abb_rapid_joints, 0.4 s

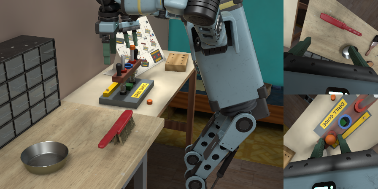R joints 100 52 -69 111 104 -100 105, 418 -223 254, -19 20 -96, 70 71 1, 40. L joints 9 123 22 101 123 -91 21, 408 438 404, 0 0 -100, 0 100 0, 110. Torso joints 455. Base. Camera 181 1633 786, 9 -91 -40, -100 -10 0
T_ROB_R: MoveAbsJ [99.8,52.5,-69.0,110.9,104.0,-99.7,104.9], vmax, fine, tool0;
T_ROB_R: g_MoveTo 40.4;
T_ROB_L: MoveAbsJ [8.6,122.6,22.2,101.2,122.8,-90.8,21.5], vmax, fine, tool0;
T_ROB_L: g_MoveTo 110.0;
Set_torso [455.2];
Set_base [0.0,0.0,0.0];

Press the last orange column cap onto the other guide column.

T_ROB_R: MoveAbsJ [105.4,46.7,-69.5,117.1,105.7,-102.9,106.9], vmax, fine, tool0;
T_ROB_L: MoveAbsJ [8.8,122.6,22.3,101.2,122.8,-91.0,21.4], vmax, fine, tool0;
Set_base [-0.1,-0.1,0.0];
